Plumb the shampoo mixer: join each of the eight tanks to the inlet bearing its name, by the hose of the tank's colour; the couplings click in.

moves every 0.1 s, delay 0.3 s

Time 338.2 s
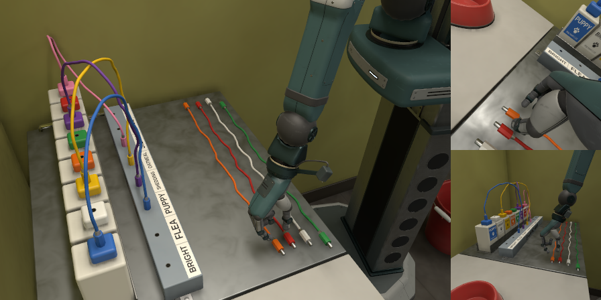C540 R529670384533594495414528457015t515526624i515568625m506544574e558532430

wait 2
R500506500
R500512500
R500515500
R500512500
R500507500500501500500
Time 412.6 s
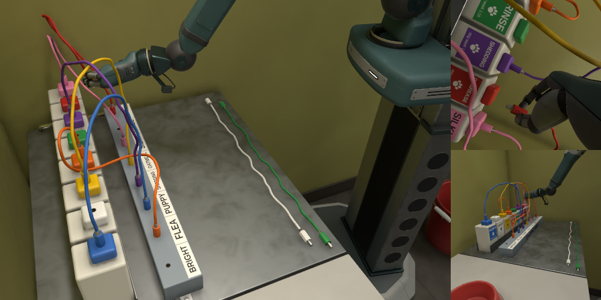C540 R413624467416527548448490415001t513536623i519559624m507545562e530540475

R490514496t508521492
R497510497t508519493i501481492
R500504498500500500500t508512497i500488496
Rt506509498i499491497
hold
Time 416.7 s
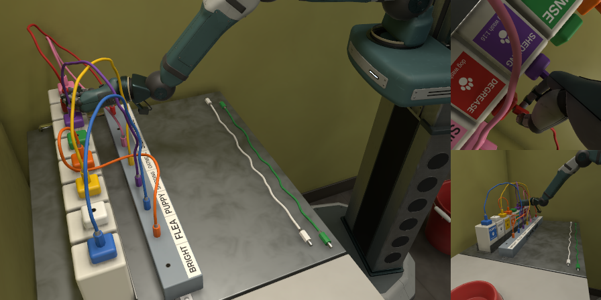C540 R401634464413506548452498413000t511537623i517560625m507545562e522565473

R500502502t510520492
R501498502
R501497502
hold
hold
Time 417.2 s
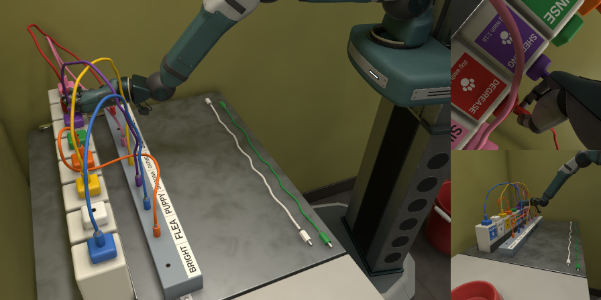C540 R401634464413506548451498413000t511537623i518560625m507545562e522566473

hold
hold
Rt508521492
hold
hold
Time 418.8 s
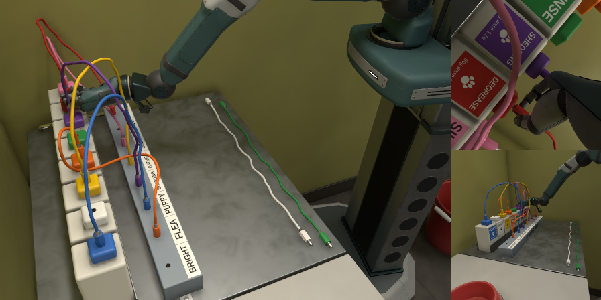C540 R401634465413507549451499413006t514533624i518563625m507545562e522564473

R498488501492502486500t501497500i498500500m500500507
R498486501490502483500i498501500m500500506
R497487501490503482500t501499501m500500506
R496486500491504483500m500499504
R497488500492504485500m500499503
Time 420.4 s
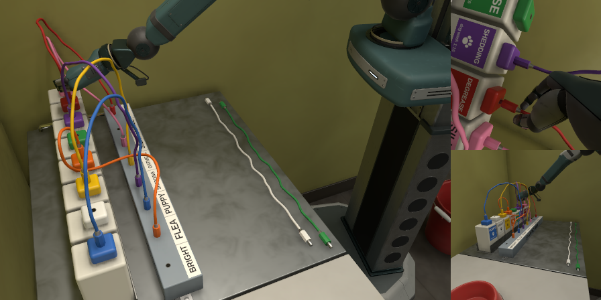C540 R400627465426547548445500416003t515534625i515561625m507544574e525550475

Rt500505500i501493500
R499501500t500506500i500496500
R499502500t501510497i502489497m500500499
R499504500t501517494i502483494m500500497
R500505500t502518493i503481493
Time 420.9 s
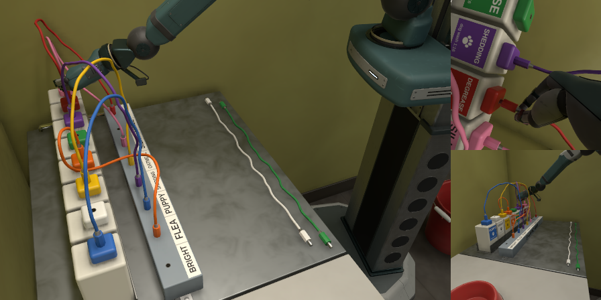C540 R400627465426547548445500416000t515539625i516557626m507544574e525550475

Rt503520493i504479492m500500497
Rt503522492i504477491m500500497
Rt504524490i505475489m500500497
Rt504526488i505472487m500500497
Rt504528487i506470485m500500497
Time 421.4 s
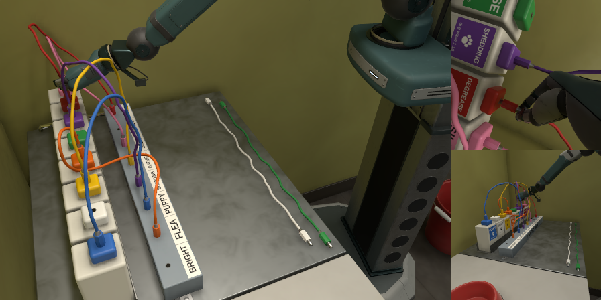C540 R399628465426547548445500416000t514541625i516556627m507544571e525551474

R501506500i506470486m500500497
R502508500m500500497
R502510500m500500497
R502512500
R501516500m500501498
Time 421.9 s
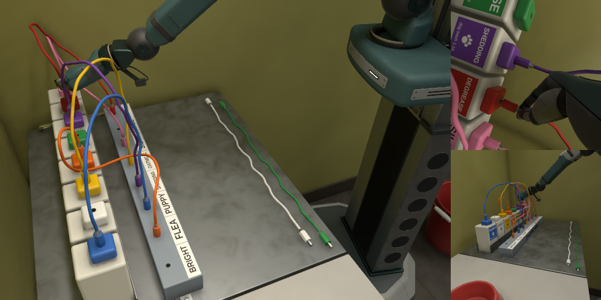C540 R399628465426546548445500416000t514544624i516555626m507544567e525551475

R501519500
R501521500
R501524500
R500525501
R502527500
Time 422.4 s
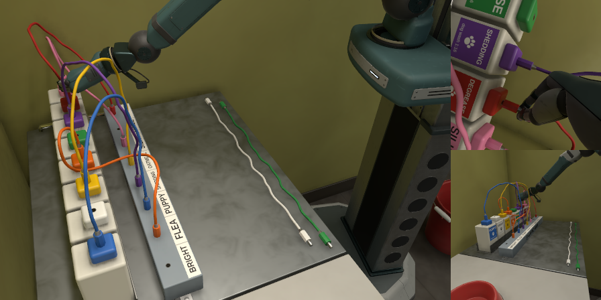C540 R400629465425545548445499416000t513543624i516556627m507545563e525552474

R502527500
R501525500
R501512500
R502501500
R501499500
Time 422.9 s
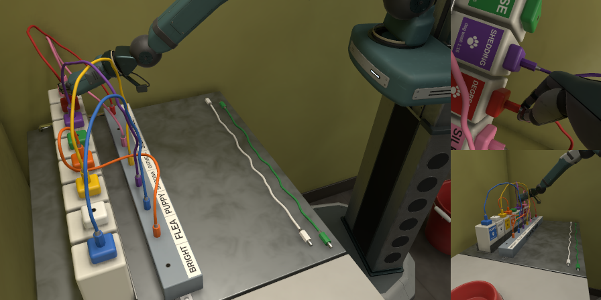C540 R400630465424544548445497416000t511543624i516556627m507545563e524554474

hold
R501500500
hold
hold
hold
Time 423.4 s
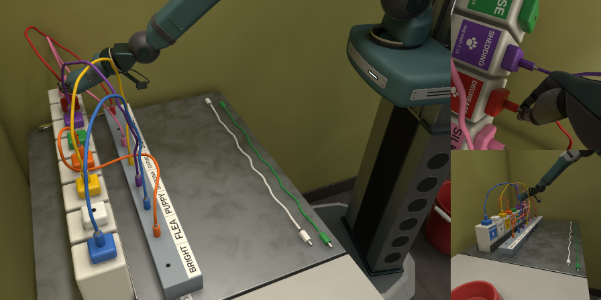C540 R400630465426547548445500416000t512543624i516556627m507545563e525552474

R501500500t506526488i506470486
R501499500t505517493i504479491m500500502
R501498500t504498498i501497497m500498507
R502497499t503485500i499510499m500499507
R508496496500499500500t503482500i499512498
R516496493t502482500i499513499m500500502
R526501495500499500500t501492500i500506500m499500502
R534506500t500499501i500501501
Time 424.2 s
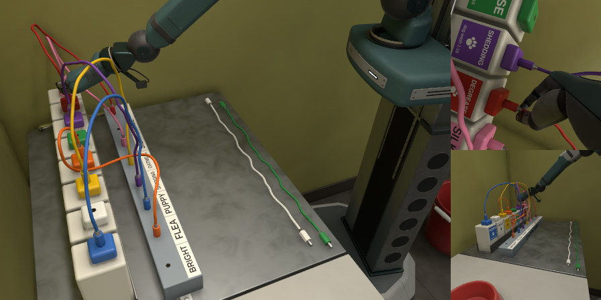C540 R400629465426547548446500416000t514537624i516560625m507543569e525551474

R544512506t500502501m500500502
R549516511m500500502
R551519515501501500500m500500502
R551521517m500500502
R551521517500502499500
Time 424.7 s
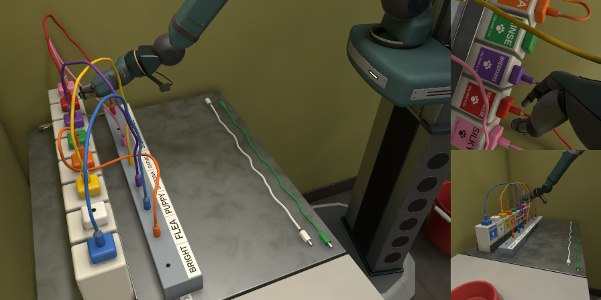C540 R417632464425547547447500415015t515526625i515568626m506543572e529540474

R551521515499502499500
R552519511497502498500
R552517507495503497500
R552513499491503495500
R551510490488503493500
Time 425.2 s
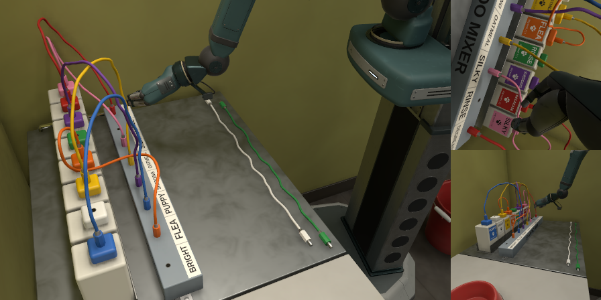C540 R443642472427548548445500417014t515526625i515568626m506543574e533533476

R546506481486503491500
R541502476485503490500
R538500473484504489500
R538500472484504488500
R539500471484504487500
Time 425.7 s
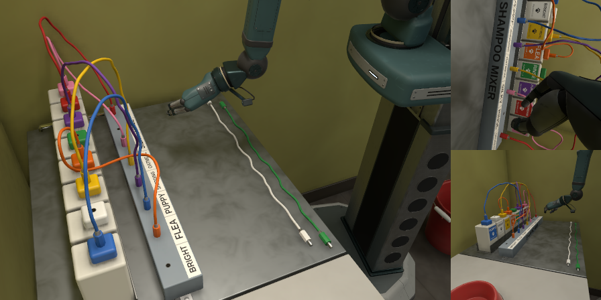C540 R469648467435564541440491420014t515526625i515568626m506543574e536528474

R540500470485504487500
R540500469485504487500
R540501469486504486500
R540502468487504485500
R539503467487504485500
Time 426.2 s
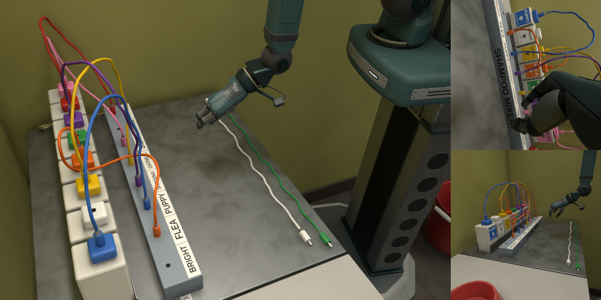C540 R490648452454585525432484428014t515526625i515568626m506543574e545520467

R537504465488505485500
R534506462489505484500
R532508460490505484500
R531510458490506483500
R531510456491507483500
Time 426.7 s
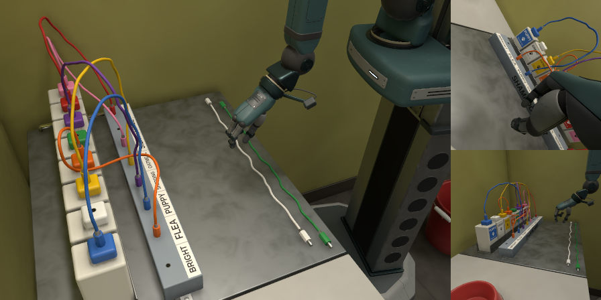C540 R511650436479597507423487438014t515526625i515568626m506543574e553515460

R531511455493507483500
R532511455494507483500
R532512454496508483500
R532513454497509483500
R531516456498509484500
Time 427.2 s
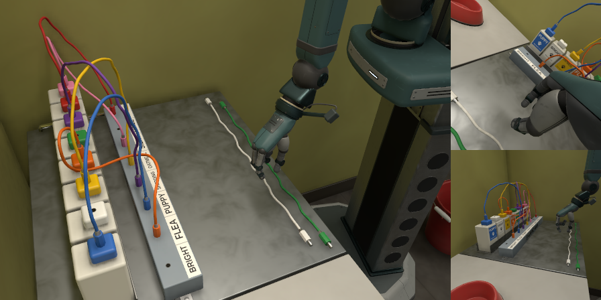C540 R528656414508599493415504448014t515526625i515568626m506543574e559516448

R526523464499508487500
R520529473500506491500
R511529485500504495500
R505523494
R501513499
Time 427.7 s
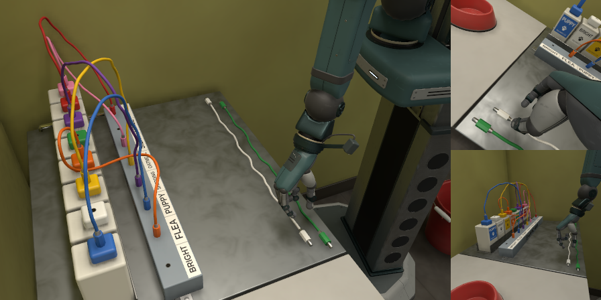C540 R543665394532594487412525461014t515526625i515568626m506543574e564522434

hold
hold
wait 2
R500504500
R500508499
R500511499
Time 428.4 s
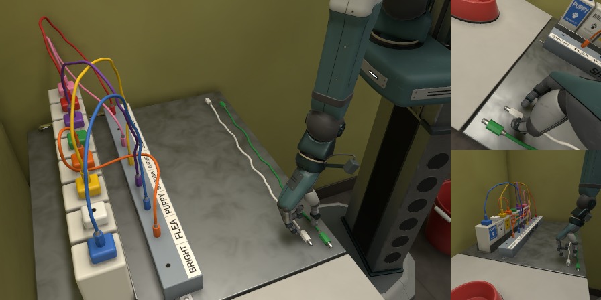C540 R545673391535593486412528462014t515526625i515568626m506543574e562531428

R500512499499500500500
R500510500
R500508501
R500504501500500500500
hold
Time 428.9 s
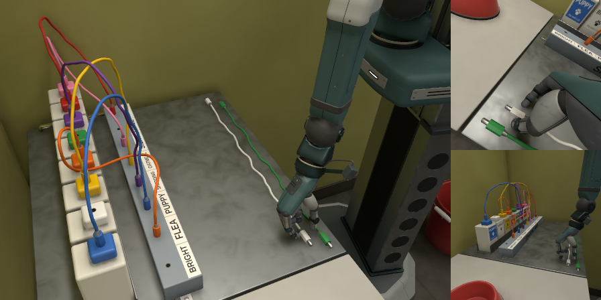C540 R545677391535593486412528462014t515526625i515568626m506543574e561534426

hold
Rt500506499i500496500
hold
Rt500506500i500496500
R501502500t500504500i500496500
Rt500503500i500497500
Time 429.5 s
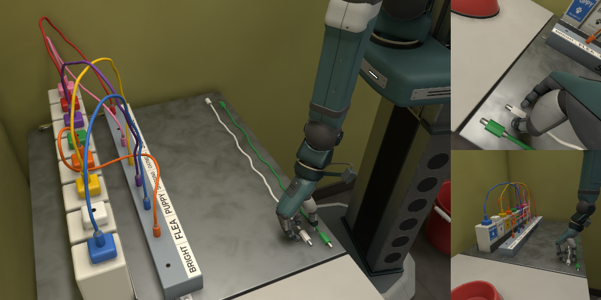C540 R545678391534593486411527462010t515529624i516564625m506543574e561536425

Rt500504500i500497501
Rt500503499i500499499
Rt500505498i500497498m500500497
Ri500497498
Rt500507499i501494499m500500497
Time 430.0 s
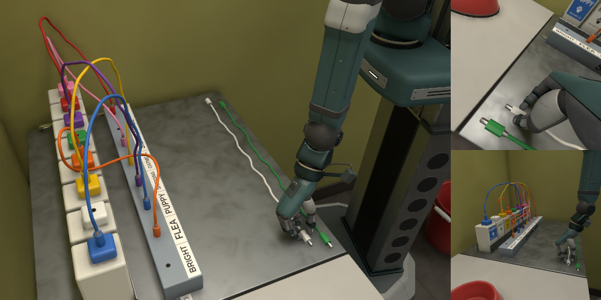C540 R545678391535593486411527462003t515533625i516559626m506543574e561536425

R501501501498500501500m500500497
R503502502494501504500
R504504503491501506500m500500497
R504505503490502506500
R504506503490501506500
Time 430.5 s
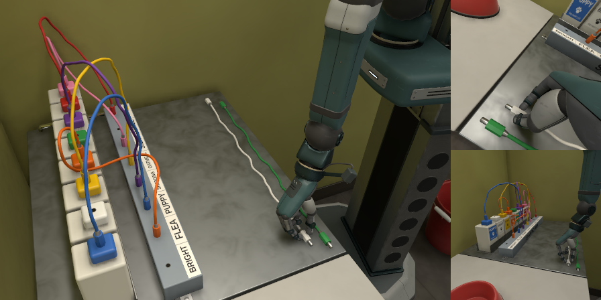C540 R545679391533593484411525462002t515534625i516559625m506543570e561536425

R504507503490501506500m500501498
R505508503491500506500
R505509503491500506500
R504509502493500505500
R503509501
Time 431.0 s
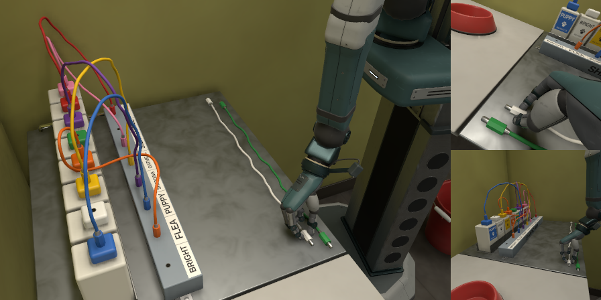C540 R546679391522592466408508461003t515533625i516558625m507544567e559541423

R501506500
R500501500
R500495500
R500490500
R500489500i500495498
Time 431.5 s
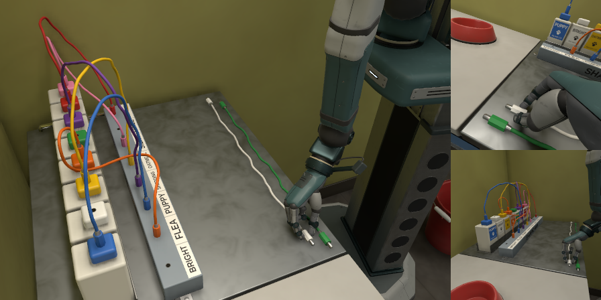C540 R547679392517590459408500461002t516536624i516561626m507545566e558546421

R500493500t501505499i500495499m500499501
hold
Rt501505498
Rm500500501
hold
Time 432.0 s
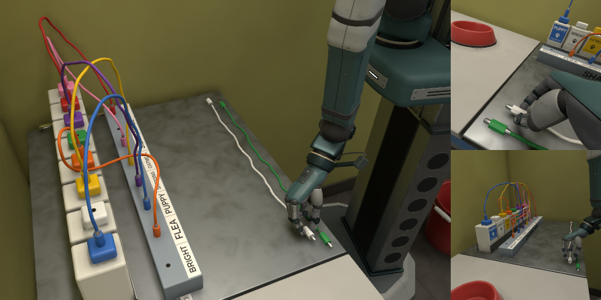C540 R547676392517590459408500461003t515534625i515560626m507544567e559542422

hold
hold
R500493500
R499486500t501509498i501492497
R496481499501498503500t501513497i502488496m500500498
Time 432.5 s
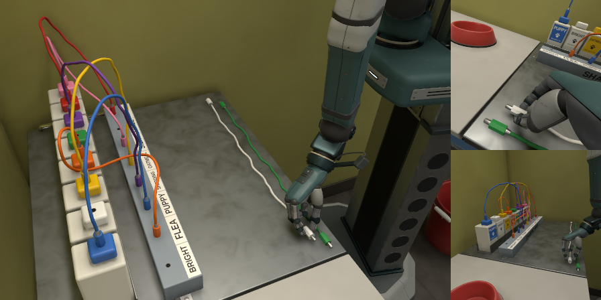C540 R547676392517590459408500461003t515534624i515560626m507544568e559542422

R492480499502495507500t501513496i502487496m500500497
R487483498503492510500
R484487497504491512500m500500497
R482490496505490514500m500501498
R482492497505489515500
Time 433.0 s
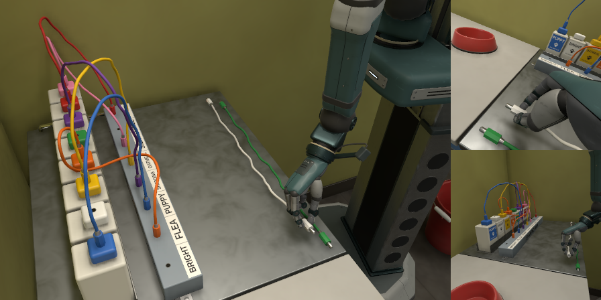C540 R544668392513591462410495457002t515535624i515560626m507544566e561535425

R482493497505489516500
R482494497506489516500
R482494497506490515500
R482494497506490515500
R482494498506490516500
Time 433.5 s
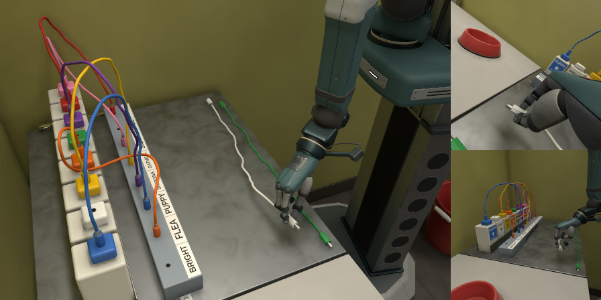C540 R535664390496595470423478440002t515535624i515560626m507545564e560532429

R482494497507490516500
R482494497507491515500
R482494497507491515500
R482494498507491516500
R483494498507491516500
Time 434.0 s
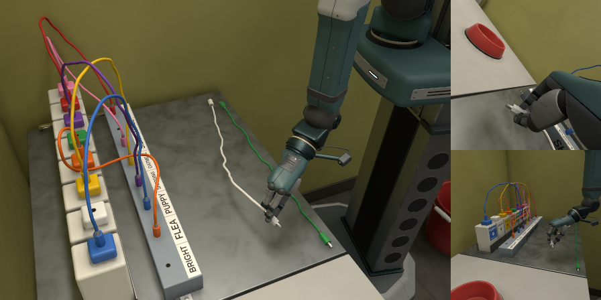C540 R525661389474594479443467424002t515535624i515560626m507545564e558532430

R483495498508492516500
R483495498508492516500
R482495497508492516500
R483496498508493516500
R483495498508493516500
